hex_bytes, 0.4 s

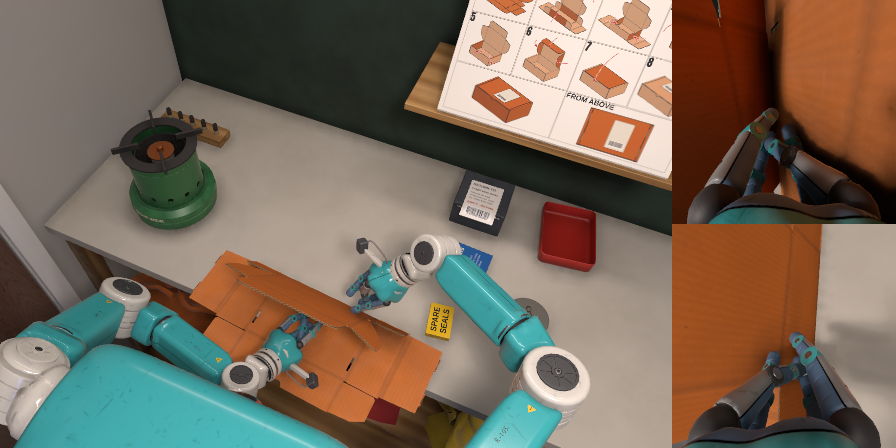R 52 993 563, -62 78 0, 75 60 29, 0, tips 0 21 111, 18 0 131, 0 25 130, -16 0 130. L -42 1067 539, 56 37 75, 41 65 -63, 0, tips 0 -20 113, 18 0 130, 0 -23 130, -6 0 128. Base. Camera 1945, 1 80 60, 100 -1 0

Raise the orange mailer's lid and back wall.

71B8759AD5B181D7C2FFF800800800800800800800800800800800800800800800800800800FFF80080D7FE8008008008008008008118007FF800800800
